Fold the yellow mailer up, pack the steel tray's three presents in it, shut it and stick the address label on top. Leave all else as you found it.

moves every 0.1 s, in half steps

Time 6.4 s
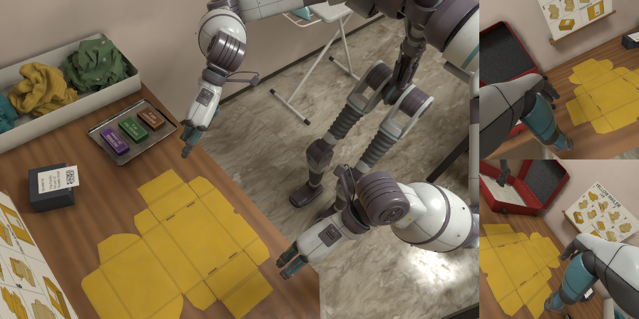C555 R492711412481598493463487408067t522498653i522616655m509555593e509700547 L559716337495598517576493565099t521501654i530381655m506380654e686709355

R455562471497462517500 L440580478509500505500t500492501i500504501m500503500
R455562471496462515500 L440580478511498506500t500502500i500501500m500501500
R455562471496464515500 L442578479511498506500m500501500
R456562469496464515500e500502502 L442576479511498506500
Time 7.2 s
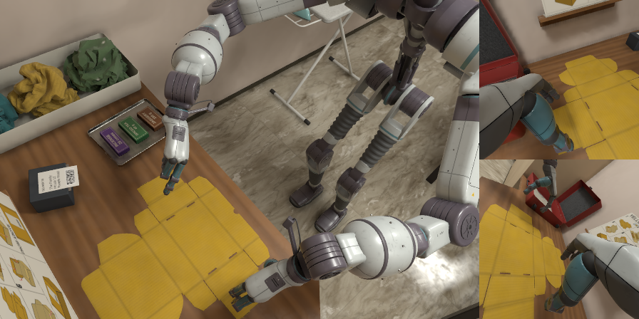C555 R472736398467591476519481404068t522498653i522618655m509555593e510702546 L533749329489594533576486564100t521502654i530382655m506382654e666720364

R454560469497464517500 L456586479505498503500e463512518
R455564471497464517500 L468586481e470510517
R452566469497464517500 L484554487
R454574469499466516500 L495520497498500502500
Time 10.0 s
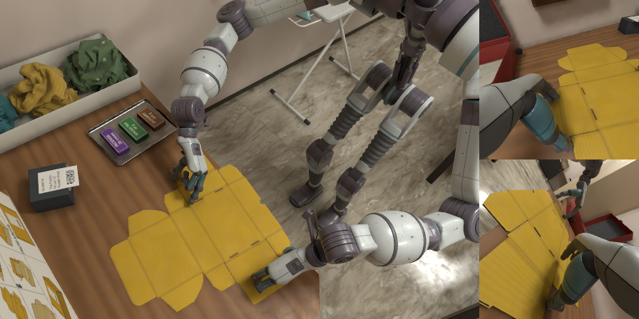C555 R485771412464584461555485418068t521498654i522618655m509555593e519714558 L553770348487593534576487564100t521502654i530382655m506381654e690732373

R545500537e506492550 L540502536
R540504532 L536502531
R531502525t501499499 L528502524
R516502513 L516502513
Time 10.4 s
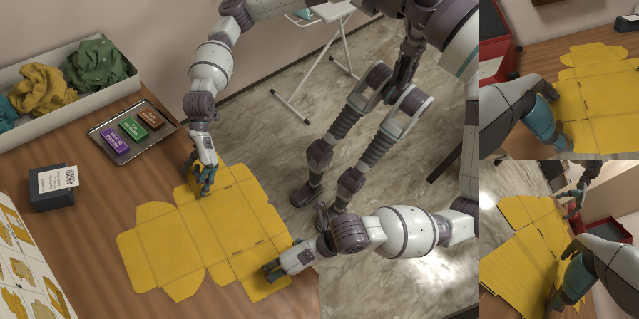C555 R492771418464584460555485418068t521498653i522618655m509555593e520713568 L560770354487593534576487564100t521502654i530382655m506381654e699733375

hold
hold
Rt502500500
R500500500
Rt501500501 Lm499501501
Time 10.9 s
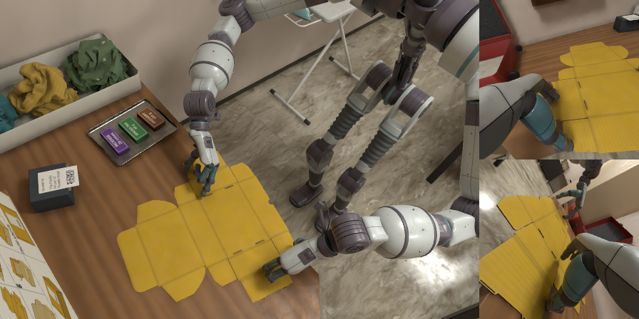C555 R493771418464585461555485418069t521497653i522618655m509555593e520713568 L561770354488593534576487564100t521502654i530382655m506382654e699733375

L487492492
L464478480
R498502498 L444474467
R498504498 L435482460m500499500
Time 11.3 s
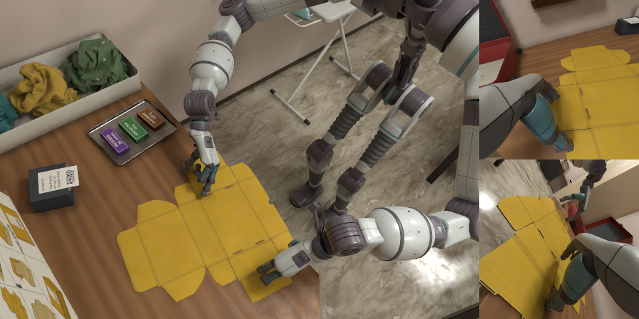C555 R493771418464585461555485418069t522497653i522618655m509555593e520713568 L554766351488593534576486564100t521502654i530382655m505383655e692732373

L432494459
L434498456e429486487
R498504500 L447508462
Rt501501500 L467524473
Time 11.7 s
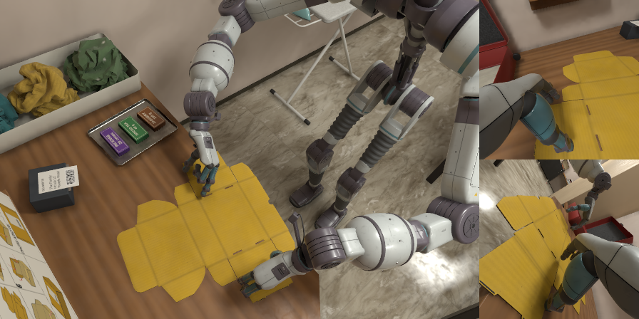C555 R492771418464585461555485418069t521497653i522618655m509555593e520713568 L541766342488593535576486564100t521502654i530382655m505382655e677729371

L490530488
L511522502
R500504498 L524512510
L529506515
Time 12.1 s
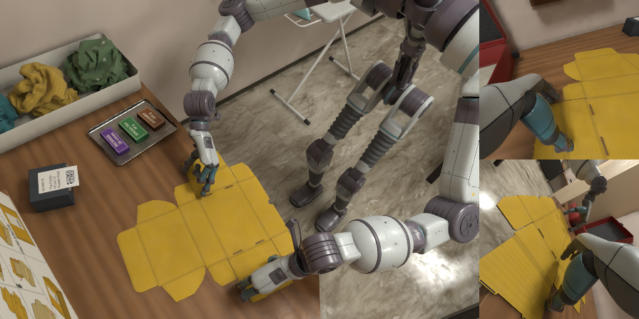C555 R492772418464585461555486418068t521498653i522618655m509555593e520713568 L542770341488593534576487564101t521502654i530382655m506381655e678731372

L532506521m500501500
L536504524
L541504528
L544504531m500503500
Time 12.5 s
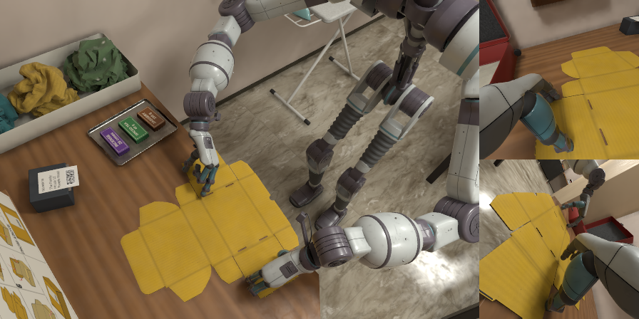C555 R492772418464585461555486418068t521498653i522618655m509555593e520713568 L549770346487593534576487564101t521502654i530382655m506380655e686732373

Rt503500500 L544504531
L541504530
Rt503501500 L537504526m499503500
L532504523
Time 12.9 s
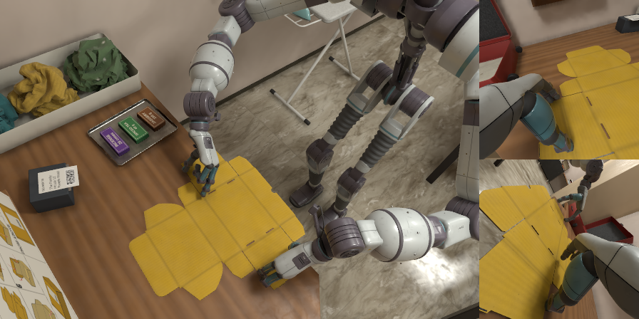C555 R492772418464585461555485418069t521497653i522618655m509555593e520713568 L558770352487593533576488564100t521502654i530382655m506381654e696733375

L523504518
L512504510
hold
hold
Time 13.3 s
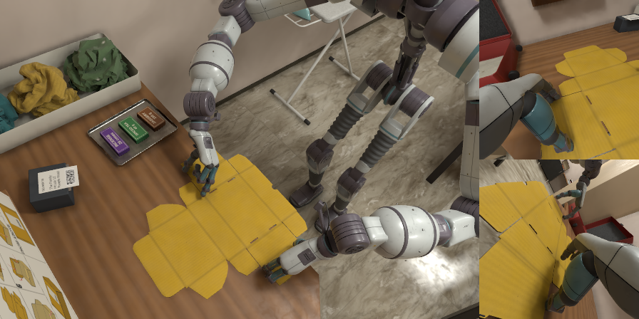C555 R492772418464585461555485418068t521498653i522618655m509555593e520713568 L561770354487593534576487564100t521502654i530382655m506382654e700733375

R490488502 L498478486508498501500
R487474504500502498500t503501501 L493458473515494504500
R509474494503510491500t501500500 L488460467524492508500m500499500
R544490485509520482500t499500500 L486484478530490511500
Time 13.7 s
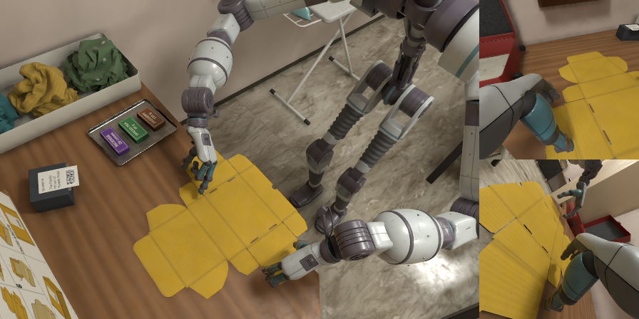C555 R492768418465586463552485416068t523498653i522618655m509555593e520711568 L559764350483589542574483565099t521502654i530382655m505384654e698732374

R561496480513524480500t498499500 L487494480533488513500e490506504
R561494478513526480500 L488496480533488513500
R560496480511526480500t499500500 L487496482531488513500
R560498480511526480500 L485498484531488513500
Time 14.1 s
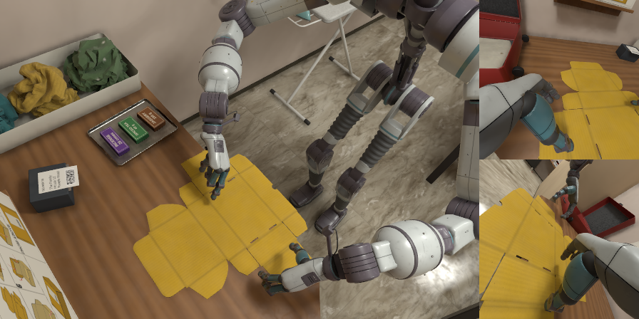C555 R505767414473593477533486407069t522497653i522618655m509555593e521716563 L556762347471575560570474566100t521502654i530382655m505382654e695733375

R558498482513524480500 L487498484531488513500
R560496480512524478500 L487498482531488513500
R560496480511526478500 L487498482531488513500
R560498480513526480500 L487498482533488513500
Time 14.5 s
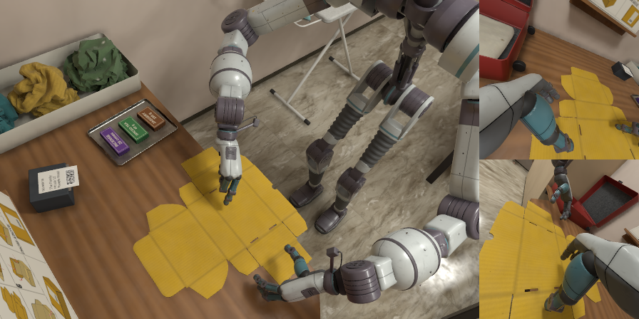C555 R518767411485598489513491401068t522498653i522618655m509555593e525722555 L552761344459556572567465565100t521502654i530382655m505382654e692737378

R560500480513524480500 L487498484533488513500
R558500480511522480500 L486500486530488511500
R542514487510518484500 L486500486530488511500
R527526493507512491500 L487500484531488513500
